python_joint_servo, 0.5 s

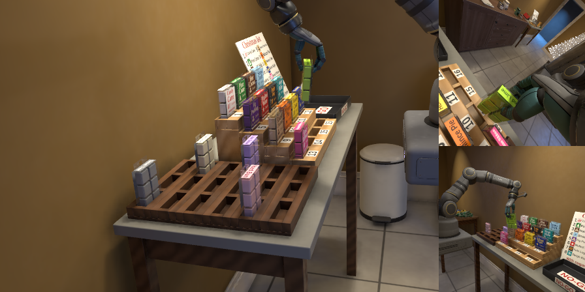R joints -21 37 -52 82 5 94 140, 422 -163 1038, 12 -7 -99, -97 -21 -11, 20, tips 12 24 104, 18 56 105, 4 57 105. Torso joints 572. Base. Camera 208 1090 1259, 35 -88 -32, -94 -34 -10
arm.servo_j([-0.364, 0.650, -0.903, 1.437, 0.087, 1.642, 2.435])
arm.gripper.move(0.020)
arm.move_thumb(0.012, 0.024, 0.104)
arm.move_index(0.018, 0.056, 0.105)
arm.move_middle(0.004, 0.057, 0.105)
torso.move(0.572)
base.move(0.000, 0.000, 0.000)

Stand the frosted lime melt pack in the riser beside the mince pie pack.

arm.servo_j([-0.275, 0.851, -0.832, 1.504, 0.280, 1.467, 2.604])
arm.gripper.move(0.006)
arm.move_thumb(0.013, 0.036, 0.101)
arm.move_index(0.017, 0.049, 0.103)
arm.move_middle(0.004, 0.053, 0.104)
